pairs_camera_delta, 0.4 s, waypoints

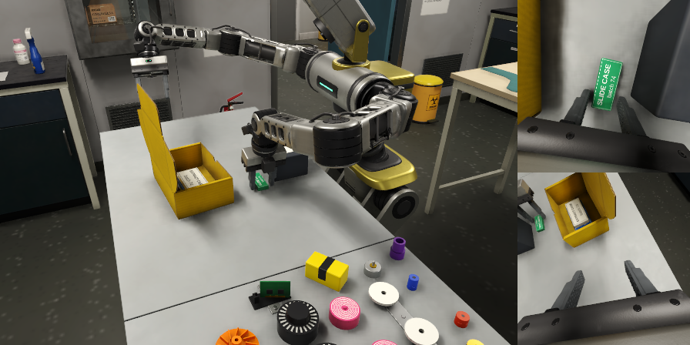R -329 -240 1273, 16 98 -8, -97 14 -18, 68. L 9 29 1141, -5 74 67, 94 -19 28, 46. Base. Camera 623, -2 -86 -51

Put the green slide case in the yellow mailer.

R: position x=+0 y=+0 z=-1 rotation rx=+0.2 ry=-0.1 rz=-0.1 | L: position x=+0 y=+1 z=+0 rotation rx=+0.0 ry=-0.1 rz=+0.1 grip=-17 | base forward=+0 left=+0 turn_left=+0.0
